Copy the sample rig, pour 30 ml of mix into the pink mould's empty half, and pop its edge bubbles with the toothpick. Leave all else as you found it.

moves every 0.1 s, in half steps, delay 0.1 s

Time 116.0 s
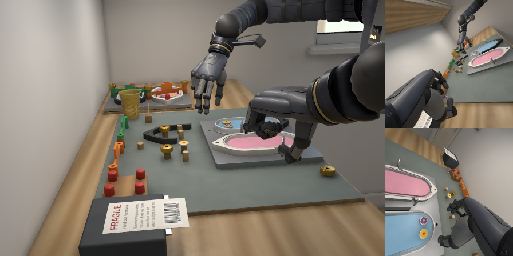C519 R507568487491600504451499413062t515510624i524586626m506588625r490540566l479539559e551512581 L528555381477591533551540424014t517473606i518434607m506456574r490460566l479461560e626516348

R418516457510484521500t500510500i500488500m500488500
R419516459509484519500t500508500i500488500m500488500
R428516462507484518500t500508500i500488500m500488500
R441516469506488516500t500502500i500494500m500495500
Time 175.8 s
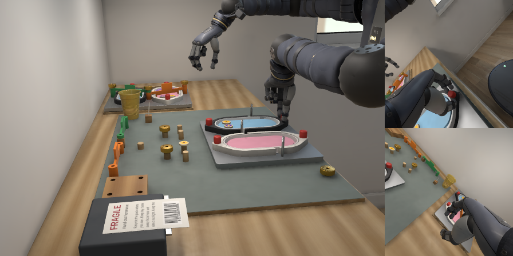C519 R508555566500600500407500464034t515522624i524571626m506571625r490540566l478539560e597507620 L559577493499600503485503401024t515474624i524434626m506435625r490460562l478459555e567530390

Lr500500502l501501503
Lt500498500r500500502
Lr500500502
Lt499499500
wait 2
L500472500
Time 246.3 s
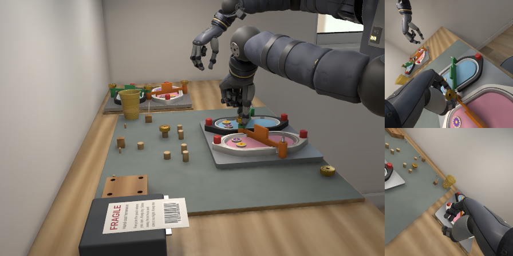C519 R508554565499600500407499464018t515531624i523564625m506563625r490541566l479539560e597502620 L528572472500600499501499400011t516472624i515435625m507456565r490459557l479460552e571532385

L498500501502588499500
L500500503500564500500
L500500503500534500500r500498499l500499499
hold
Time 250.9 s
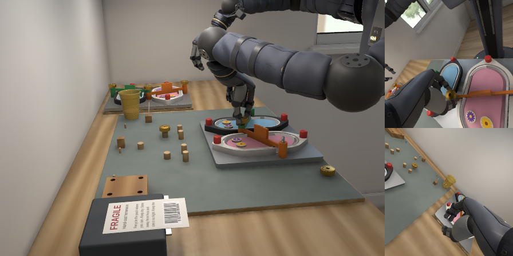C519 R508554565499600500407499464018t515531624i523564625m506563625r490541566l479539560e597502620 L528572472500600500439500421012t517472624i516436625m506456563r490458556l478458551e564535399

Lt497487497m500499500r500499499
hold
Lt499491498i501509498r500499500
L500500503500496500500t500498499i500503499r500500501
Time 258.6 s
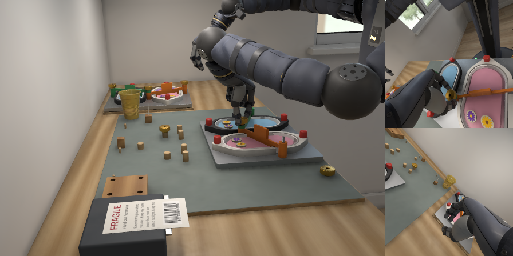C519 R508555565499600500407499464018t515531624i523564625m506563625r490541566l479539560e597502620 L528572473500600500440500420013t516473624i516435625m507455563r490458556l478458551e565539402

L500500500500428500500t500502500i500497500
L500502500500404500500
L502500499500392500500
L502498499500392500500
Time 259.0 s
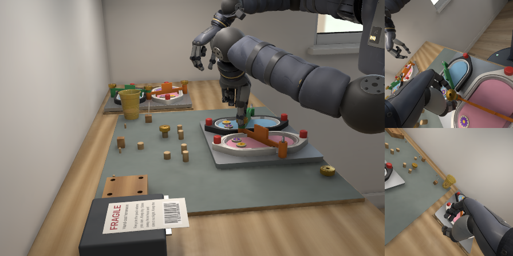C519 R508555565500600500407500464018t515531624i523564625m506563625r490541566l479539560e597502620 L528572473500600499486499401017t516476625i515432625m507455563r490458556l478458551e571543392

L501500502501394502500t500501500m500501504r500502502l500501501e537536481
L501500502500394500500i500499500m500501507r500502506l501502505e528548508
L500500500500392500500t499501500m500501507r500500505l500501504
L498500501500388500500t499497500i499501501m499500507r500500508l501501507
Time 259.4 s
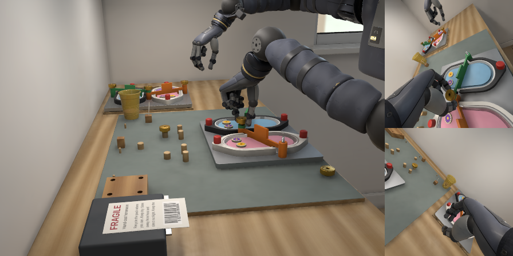C519 R508555565500600500407500464018t515531624i523564625m506563625r490541566l479539560e597502620 L528572473500600500561499421018t516476625i515432625m507457567r490459558l478460553e579550388

L500500500500386500500t499494500i499503501
L500500500497388500500i500504500
L500500500497406500500t500499500i500507500
L500500500497430500500t501496499i501506499
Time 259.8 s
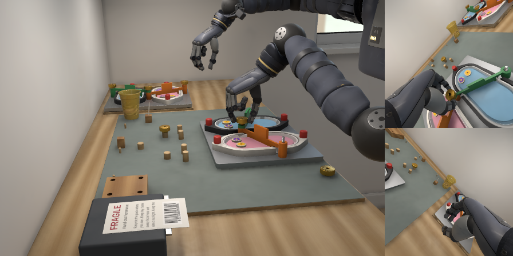C519 R508555565499600500407499464018t515531624i523564625m506563625r490541566l479539560e597502620 L528572472500600501600500490014t514474625i515432626m506457574r490459566l479461559e577557400

L500502500497478500500t501491498i501509498m500500498r500500498l500500498
L502502499499526498500t502487497i502511496m500500497r500500497
L500500497499568498500m500500497l501500497
L500502500499596498500t501487497i502513497m500500497r500500497
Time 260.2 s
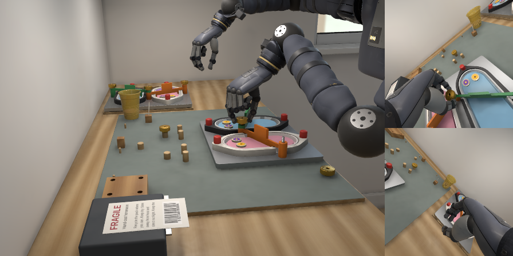C519 R508555566499600500407499464018t515531624i523564625m506563625r490541566l479539560e597502620 L528572473500600500599500510012t515472624i515435626m506457572r490459564l478461558e576559405

L500502500500610500500t500486496i502514496m500500497r500500497l501499498
L502500499502614499500m500500497l501500498
L502502499502612499500m500500497r500500497l500500498
L500502500502608499500m500500497l500500498
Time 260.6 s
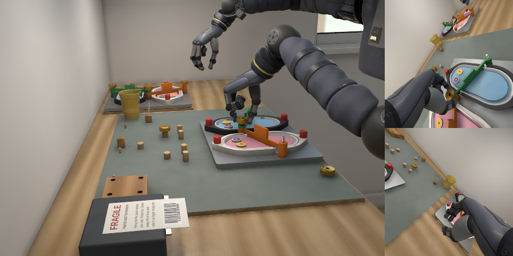C519 R508555565499600500407499464018t515531624i523564625m506563625r490541566l479539560e597502620 L528572473500600499579499439011t516471624i515435626m506456568r490459561l479460555e579553390

L500500500502608499500
L500500500502612499500m500500497r500499497l500499498
L500500500502612499500
L498500501503612500500
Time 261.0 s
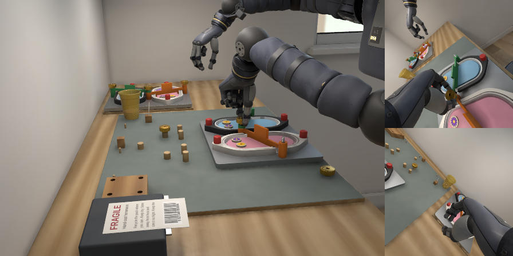C519 R508555565499600500407499464018t515531624i523564625m506563625r490541566l479539560e597502620 L528572472500600499510499400011t516472624i515435625m506456565r490459559l479460553e575546390

L498500501503596500500m500499499r500499499l500499499
L498500501500574500500
L501500502500544500500
L501500502500518500500t498486496r500499499
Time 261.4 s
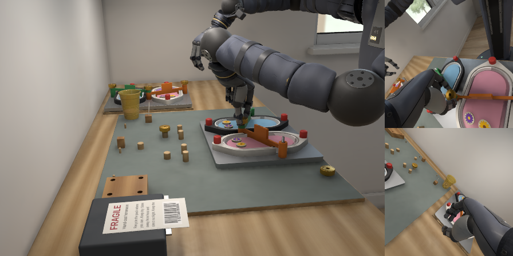C519 R508555565499600500407499464018t515531624i523564625m506563625r490541566l479539560e597502620 L528572472500600500440500420012t517472624i515436625m506455563r490458557l478458551e565540402

hold
hold
L500500503497496500500t498487497i501512497
L500500503498490501500t500494499i501505499
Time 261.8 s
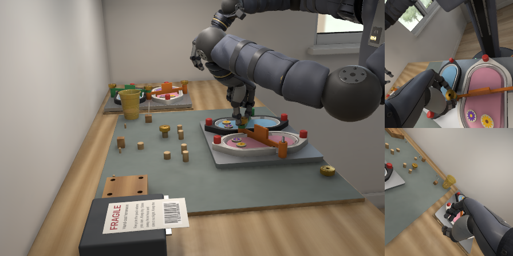C519 R508555565499600500407499464018t515531624i523564625m506563625r490541566l479539560e597502620 L528572472500600501437501422012t516472624i515436625m506455563r490457556l478458551e565540403

L498500501500474500500t501500500i500499500
L498500501500456500500t500501500i500498500
L500502500500428500500t500502500i500497500
L500502500500402500500t500503500i500496500
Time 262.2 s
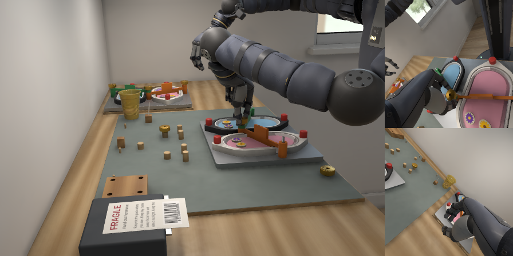C519 R508555565499600500407499464018t515531624i523564625m506563625r490541566l479539560e597502620 L528572473500600500453500412015t516474625i515434626m506455563r490457556l478458551e567542399

L502500499500392500500
L502498499500392500500
L500500500500394500500m500501504r500501504l500501501
L501500502500394500500m500502507l501502505
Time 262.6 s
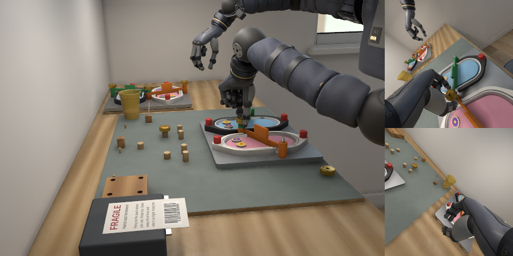C519 R508554565499600500407499464018t515531624i523564625m506563625r490541566l479539560e597502620 L528572472500600499526499403019t516477625i515430626m506455563r490457556l478458551e576546388

L501500502500392500500m500502507r500503504l500501504
L500500500500388500500t499496500i499503500m500500508r500501507l501501507
L498500501498388501500t499494500i499506500m500499505r500501506
L498500501498388501500t499494500i500506500
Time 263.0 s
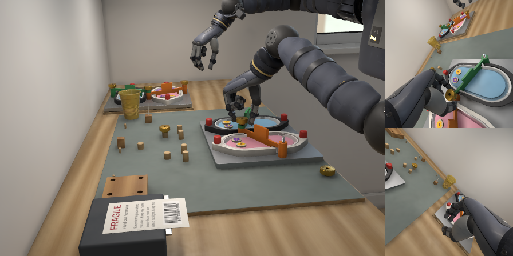C519 R508555565499600500407500464018t515531624i523564625m506563625r490541566l479539560e597502620 L528572472501600500587499451017t516476625i515430626m506458571r490460562l478460556e578552390

L500500500498406501500t500499500
L502500499497430500500t501494498i501506498l500500499
L502500499499476498500t501490497i501510497m500500497r500500497l500500497
L499500498499526498500t502487496i502512496
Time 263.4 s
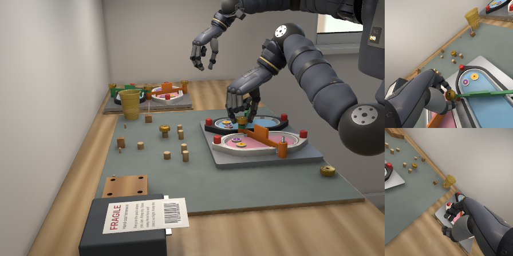C519 R508555566499600500407499464018t515531624i523564625m506563625r490541566l479539560e597502620 L528572473499600501599500517013t515473625i515434626m506457574r490460566l479461560e575557406

L500500497499570498500t501492498i501508498m500500497r500500497l501500497
L502500499499596498500t501495499i501505499m500500497r500500497l501499498
L500500500500610500500t500493499i501507499m500500497r500500497l501500498e519464418
L500500500500612500500t499492498i501509498m500500497r500500497l500500498
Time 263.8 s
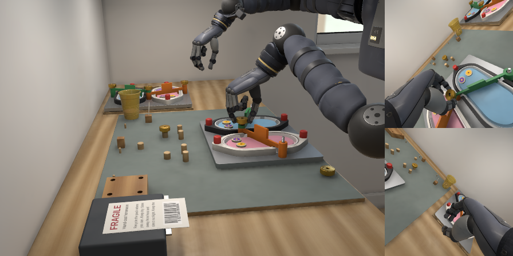C519 R508555565499600500407499464018t515531624i523564625m506563625r490541566l479539560e597502620 L528572473501600499597499476012t516472624i515434625m506456570r490460562l479460556e577554396

L502500499502610499500t499490498m500500497r500500497l500500498
L500500500502610499500t499489497i501511497m500500497l500500498
L499500498503608500500t500488496i502513496m500500497r500499498l500499498
L499500498504608499500m500500497
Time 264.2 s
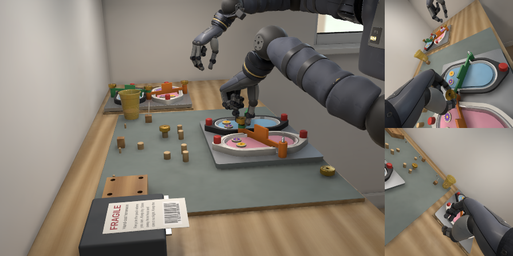C519 R508555565499600500407499464018t515531624i523564625m506563625r490541566l479539560e597502620 L528572473500600498549499413011t516472624i515435625m507456566r491460559l479460553e577546386

L498500501502608499500m500499498r499499499l500499499
L498500501502610499500t499488497r499499499l500499499
L500500500502598499500m500499499
L500498500502578499500
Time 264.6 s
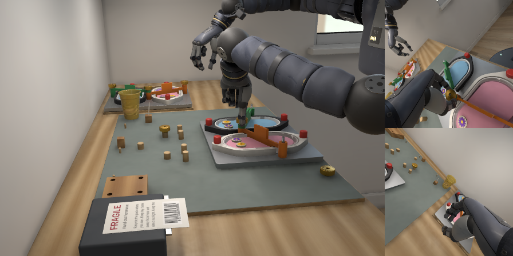C519 R508555565499600500407499464018t515531624i523564625m506563625r490541566l479539560e597502620 L528573472500600500472500404012t517472624i515435625m507456563r490459557l478459552e569541394

L500498503500550500500r500499499
hold
hold
hold
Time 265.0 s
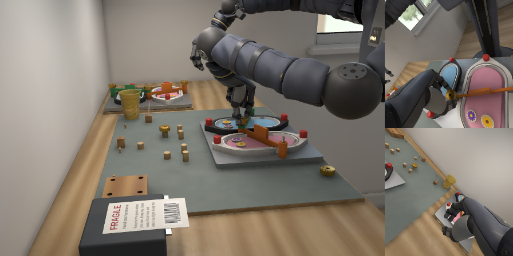C519 R508555565499600500407499464018t515531624i523564625m506563625r490541566l479539560e597502620 L528572472500600500438500422012t517472624i515436625m507455563r490458556l478458551e565539402

Lt498487497i502511497r500499500
L500498500499498498500t499494499i501505499
L500498500499490498500t500501500i500499500r500501500
L498500501500476500500t500502500i500499500r500501500
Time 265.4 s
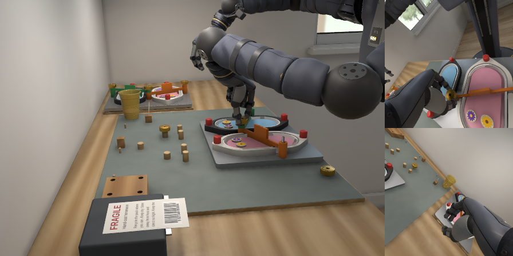C519 R508555565499600500407499464018t515531624i523564625m506563625r490541566l479539560e597502620 L528572472500600500439500421013t517473624i515435625m507455563r490457556l478458551e564539402

L500500500500456500500t500503500i500498500
L500500500500428500500t500502500i500497500
L502502499500404500500t500502500
L502500499500394500500
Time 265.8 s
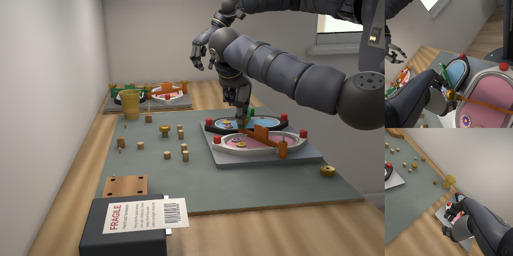C519 R508555566500600500407500464018t515531624i523564625m506563625r490541566l479539560e597502620 L528573473500600499476499403018t517476624i515432625m507455563r490458556l478458551e569541395

L502500499500392500500m500500501
L501500502500394500500i500499500m500501504r500501502l500501502e537538484
L500500503500394500500t499500500m500502507r500501506l500501503
L498500501500390500500i500499500m500501507l501503504
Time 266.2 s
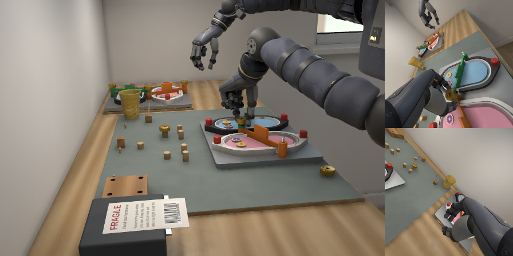C519 R508555565499600500407499464018t515531624i523564625m506563625r490541566l479539560e597502620 L528573473500600499552499415019t517477624i515431625m507456565r490459558l478459552e578547386

L500500500500388500500t499497500i500502500m500500508r500500507l501502507e498538544
L500500500500388500500t499495500i500505500
L498500501498388501500t499495500
L500500500497406500500t499498500i500505500
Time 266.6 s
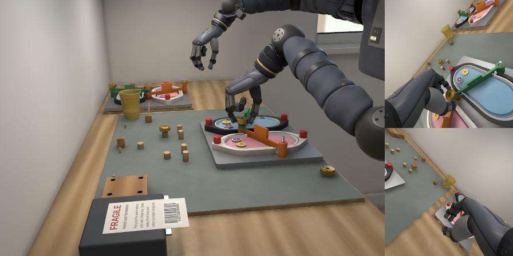C519 R508555565499600500407500464018t515531624i523564625m506563625r490541566l479539560e597502620 L528572472500600501598500480015t515474625i515433626m507457574r490460566l479462559e578555395

L500500500497430500500t500495499i500504499m499500499l500499499
L502500499497476500500t501491498i501508498m500500497r500500498l500499498
L502502499499526498500t502489497i501509497r500500497l501500497
L502502499499570498500t502493498i501505498m500500497l501500497e512480437
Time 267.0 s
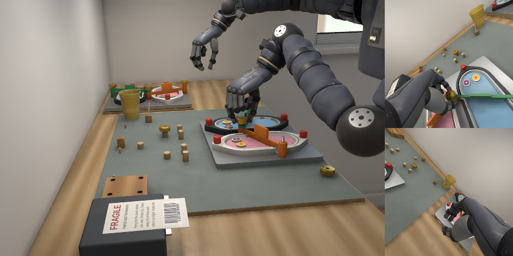C519 R508555566499600500407499464018t515531624i523564625m506563625r490541566l479539560e597502620 L528572473500600500599500515012t515472624i515435625m506456573r490459565l479461558e575559407

L500502500499598498500t501496499i501504499m500500497r500500497
L500500500500610500500t500495499i501505499m500500497r500500497l500500498
L500500500502612499500t499493498i501507498m500500497r500500497l500500498
L500500500502610499500t499492498i501508498m500500497r500500497l500500498
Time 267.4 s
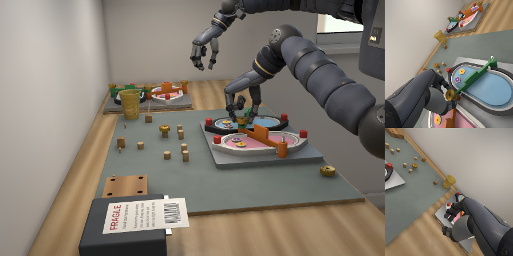C519 R508555565499600500407499464018t515531624i523564625m506563625r490541566l479539560e597502620 L528572473500600499585499447012t516472624i515434625m507456569r490460561l479461555e578553392

L500500500502608499500t499490498i501510498m500500497l500499498
L500500500503608500500t500489497i502511497m500500497r500499497l500499498
L500500500503608500500m500500497l500499498
L500500500502610499500t500488497m500499498
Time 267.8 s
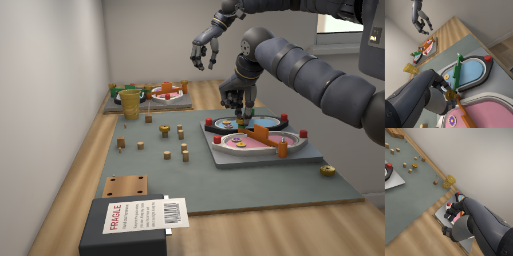C519 R508555565499600500407499464018t515531624i523564625m506563625r490541566l479539560e597502620 L528573472500600499521499402012t516472624i515435625m507456565r490459558l479460553e577546387

L500500500502610499500m500499498r499499499l500499499
L500500500502598499500
L501500502502576499500
L501500502500548500500r500499499
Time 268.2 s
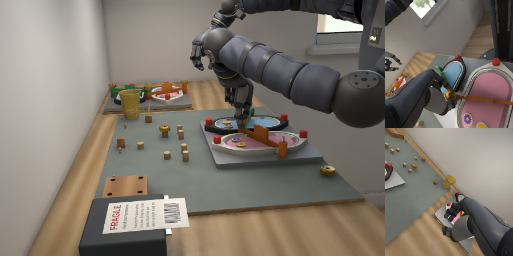C519 R508555565499600500407499464018t515531624i523564625m506563625r490541566l479539560e597502620 L528573472500600500449500414012t516472624i516435625m507455563r490458557l478459551e567541398

hold
hold
Lt499489497i501510497
L498500501499496498500t499495499i500505499
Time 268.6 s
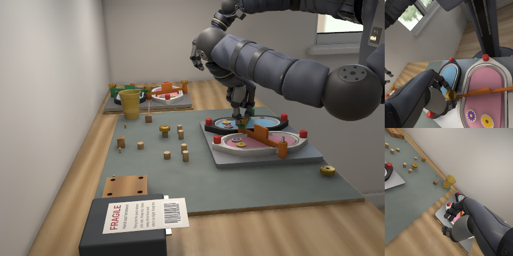C519 R508555565499600500407499464018t515531624i523564625m506563625r490541566l479539560e597502620 L528573472500600500438500422012t516472624i516435625m507455563r490457556l478459551e565539402

L498498501499490498500t500501500i500499500
L500498500500476500500t500502500i500498500
L500500500500458500500t500502500i500497500
L500502500500428500500
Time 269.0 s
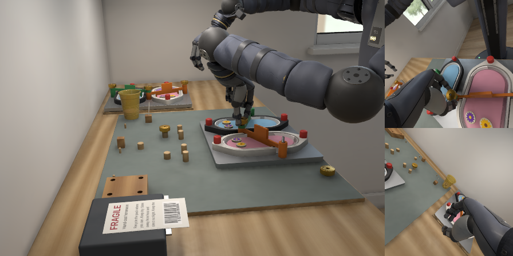C519 R508555566499600500407499464018t515531624i523564625m506563625r490541566l479539560e597502620 L528572473500600500448500414015t516475624i516434625m507455563r490457556l478459551e566540401

L502502499498402501500t500501500i500499500
L502500499500392500500
L502500499501392502500
L500500500501394502500t500501500i500499500m500501505r500502503l500501503
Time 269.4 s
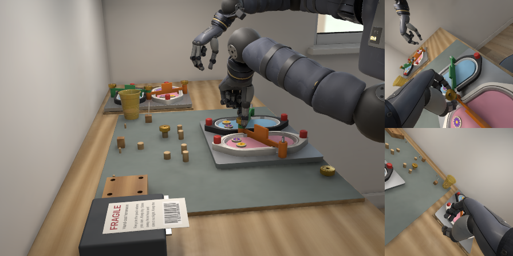C519 R508555565499600500407499464018t515531624i523564625m506563625r490541566l479539560e597502620 L528573472500600499517499401017t516476624i516432625m507455563r490457556l478459551e574545389

L501500502500394500500t499501500i500498500m500501506r500502506
L501500502500392500500m500500506
L498498501500388500500t499498500i500501500m499500507r500500507l501501506
L497500500500388500500t499495500i499503500r500500505
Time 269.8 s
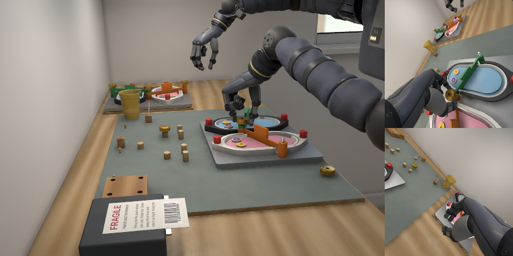C519 R508555565499600500407500464018t515531624i523564625m506563625r490541566l479539560e597502620 L528573472500600500582500442018t516476624i515430625m507456569r490460562l478460554e578549387

L497500500500388500500m500500504
L500500500498406501500t500501500i500503500
L500500500497430500500i500504500
L502502499496476498500t500501500i500504500
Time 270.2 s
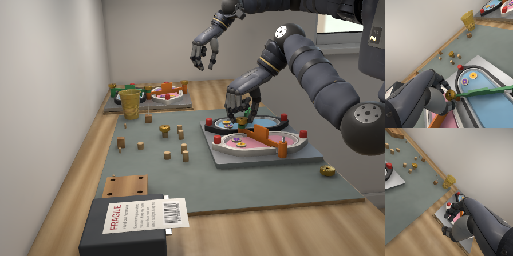C519 R508555566499600500407499464018t515531624i523564625m506563625r490541566l479539560e597502620 L528572473499600501599501512015t515474624i515433625m506456574r490460566l479461559e575555402

L502502499499526498500t500497500i500501500
L502500499499570498500t501492498i501505498m500500499r500500499l500500499
L502500499499596498500t501488497i502510497m500500497r500500497l500500497
L500500500500608500500t501488497i502512497
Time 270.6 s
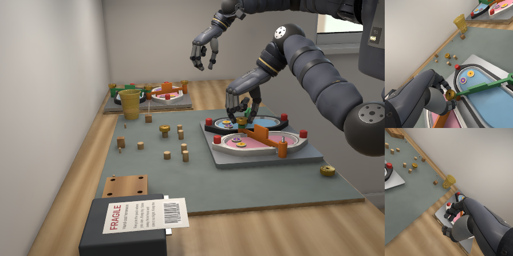C519 R508555565499600500407499464018t515531624i523564625m506563625r490541566l479539560e597502620 L528573473500600499599500485013t516472624i515434625m507456574r490460566l479461559e575555400

L500500500502612499500t500489497m500500497r500500497l501499497
L500500500502612499500m500500497r500500497l501499498
L500500500503610500500m500500497l501499498
L500498500503608500500m500500497r500500497l500500498
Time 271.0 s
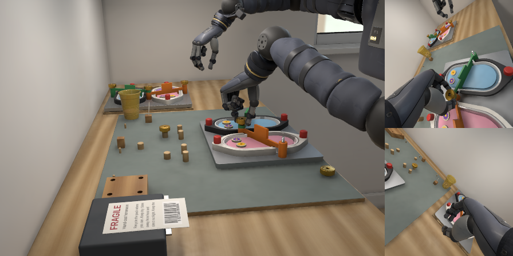C519 R508555565499600500407499464018t515531624i523564625m506563625r490541566l479539560e597502620 L528573472500600499557499418012t516472624i515435625m507456570r490460562l479460555e578548387

L500498500502606499500
L498500501502608499500m500500497r500499497l500500498
L500500500502610499500
L501498502502598499500m500500497r500499498l500499498
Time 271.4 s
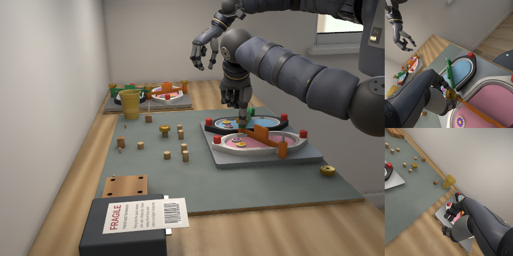C519 R508555565499600500407499464018t515531624i523564625m506563625r490541566l479539560e597502620 L528573472500600500482500402012t517472624i515434625m507456566r490459558l479460553e572542391

L508498501500578500500
L514498498500550500500t497489497i502512496m500499498r500499498
L512498495499522498500
L507500496t504488498i502511497r499499499
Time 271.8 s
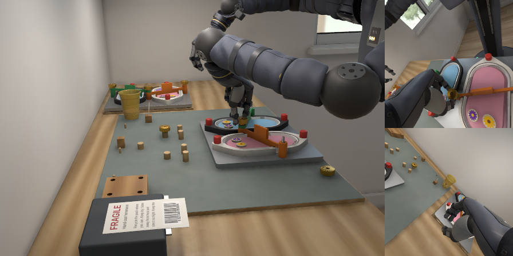C519 R508555566500600500407500464018t515531624i523564625m506563625r490541566l479539560e597502620 L527573473500600501438501421011t512471623i515436625m507455563r490458556l478459551e565539401

L506500498497502500500
hold
L502498499500500500500
Lt507487497r500499500
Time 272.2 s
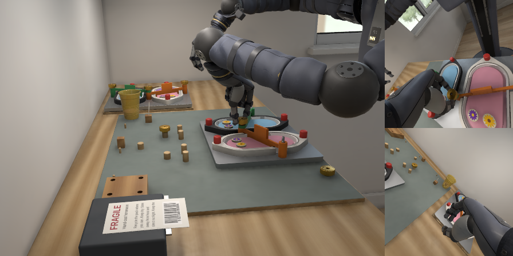C519 R508555566500600500407500464018t515531624i523564625m506563625r490541566l479539560e597502620 L527572473500600501437501422011t511471624i515436625m507455563r490458556l478459551e564538402

hold
L504500499
hold
Lt503493498i501506498
Lt500499500i500501500
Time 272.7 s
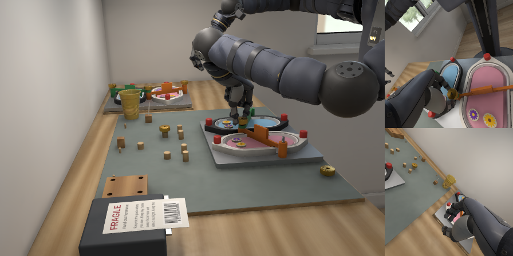C519 R508555565500600500407500464018t515531624i523564625m506563625r490541566l479539560e597502620 L527572473501600501437501422011t513471624i515436625m507455563r490457556l478459551e564538403

Lt500501500i500498500
Lt500502500i500497500
Lt501503500i500496500
Lt502506500i500495500m500501502r500501502l500501501
Lt503506500i500496500m500501506r500502503l500501503
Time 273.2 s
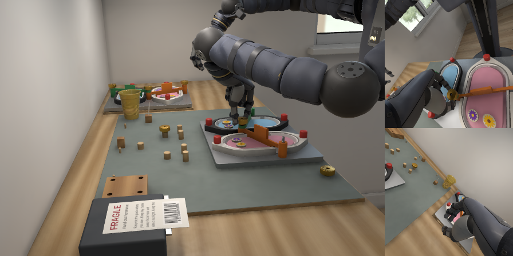C519 R508555565499600500407499464018t515531624i523564625m506563625r490541566l479539560e597502620 L528572473501600501437501422016t512475624i515433625m507455563r490457556l478459551e564538403

Lt502503500i500497500m500502507r500503504
Lm499501507r500501506l501501505
Lm499500505
Lr500500504l500500503
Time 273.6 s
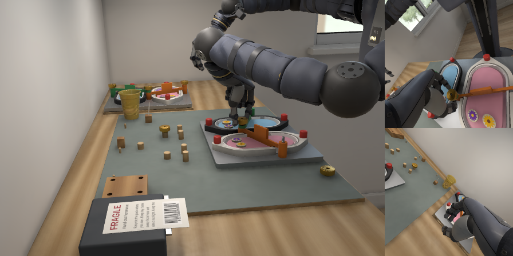C519 R508555565499600500407499464018t515531624i523564625m506563625r490541566l479539560e597502620 L528572473501600501437501422022t514479624i515428625m507457570r490460561l478460555e564538403

Lm500499502l500500502
Lr500500502
hold
Ll501500501
Rt500499500i500501500
Rt500491502i500511502m500494496
Rt500476502i497526502m499482478
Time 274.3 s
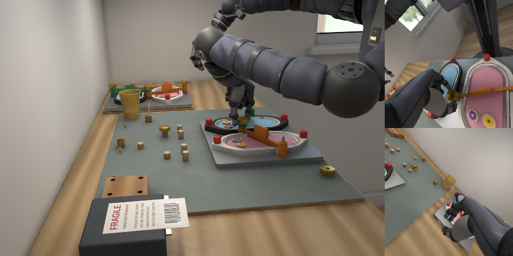C519 R508555565499600500407499464019t515530624i523564625m506563625r490541566l479539560e597502620 L528572473500600501437501422022t514479624i515428625m506456574r490460566l479460559e564538403

Rt500465500i496534500m500480461
Rt500467497i492530496m500489459
Rm501498473
hold
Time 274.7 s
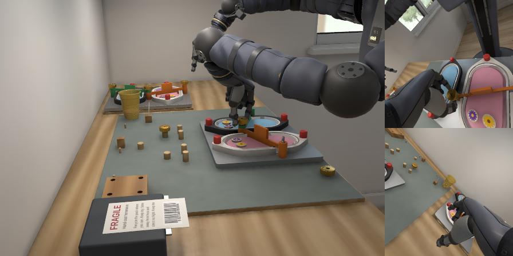C519 R508555565499600500407499464059t515497625i519599626m505542586r490541566l479539560e597502620 L528572473500600501437501422022t514479624i515428625m506456574r490459566l479460559e564538403

hold
hold
R492504478t500507501i500493502 L502476490498500501500
R482512452t500511502i500489502 L504456478500496500500
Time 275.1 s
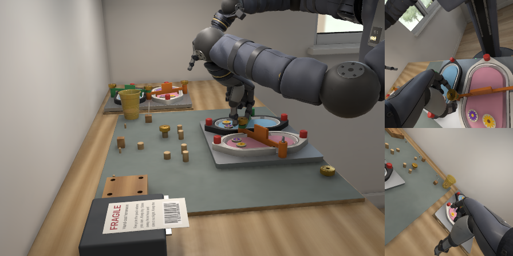C519 R508555565499600500407499464071t515488623i515606624m506543575r490541566l479539560e597502620 L528572473500600501437501422022t514479624i515428625m506456574r490459566l479460559e564538403

R471518424t500515501i500489501 L502460453506484500500
R466520405t500512500i500488500 L501476428510470499500
R464522397t500509500i500489500 L500484405513462500500
R464522397t500511500i500489500e415480441 L501486394516458500500
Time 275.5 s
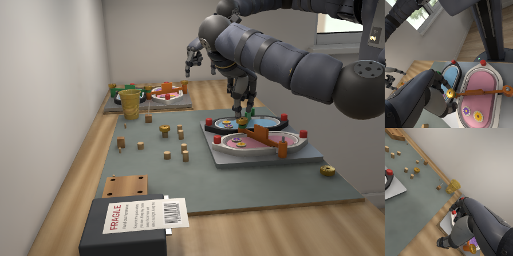C519 R502558551500600500407500464049t515504625i515592626m506543575r490541566l479539560e584499614 L528565464500600504447503415022t514479624i515428625m506456574r490459566l479460559e568537393

R463522399t500512500i500489500 L502486390516458500500e581502404
R463522399i500490500 L502486390516458500500e583496412
R463524399500500500500t500502500i500495500 L501486388516458500500e586494423
R463524399t500502500i500497500 L501488388514456498500e589492431
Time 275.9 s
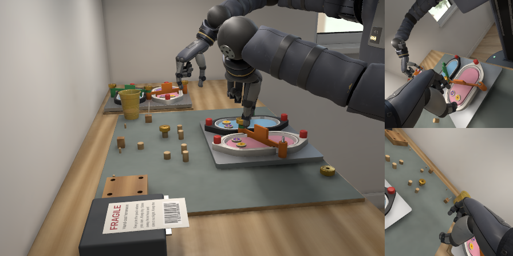C519 R494563529500600500407500464029t515516625i515577626m506543575r490541566l479539560e565496600 L528562441497599515476514404022t514479624i515428625m506456574r490459566l479460559e585538373

R463522399t500498500 L501488388514456498500e587484438
R463522399t500504499i500493499m500501499l500500499 L502486390516458500500
R463522399t500502500i500499500l500499500 L502486390516458500500
R463522402t501507499i501494499r500500499l500500499 L502488390516458500500
